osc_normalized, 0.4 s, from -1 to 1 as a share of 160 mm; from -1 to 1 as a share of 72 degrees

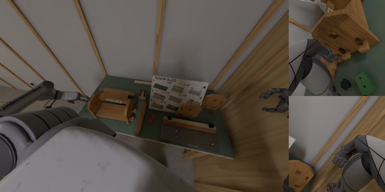R 651 -298 1203, 39 10 -91, 88 24 40, 43, tips 14 21 134, 26 81 135, 7 81 135, -11 43 71. L 213 723 941, 23 20 -95, -73 68 -4, 101, tips 9 9 133, 25 -107 137, 7 -111 135, -11 -43 72. Base. Head 33 51. Camera 116 43 1582, 52 34 -78, 55 -84 0

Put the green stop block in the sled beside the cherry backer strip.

[0.000, 0.000, 0.000, 0.000, 0.000, 0.000, 0.17, 0.000, 0.000, 0.000, 0.000, 0.000, 0.000, 0.000, 0.000, 0.000, 0.000, 0.000, 0.000, 0.002, -0.003, -0.086, 0.000, 0.000, 0.000, -0.75, 0.008, -0.035, 0.001, -0.004, 0.025, -0.001, 0.000, 0.043, 0.000, 0.000, 0.000, 0.000, 0.000, 0.000, 0.000, 0.000, 0.000]
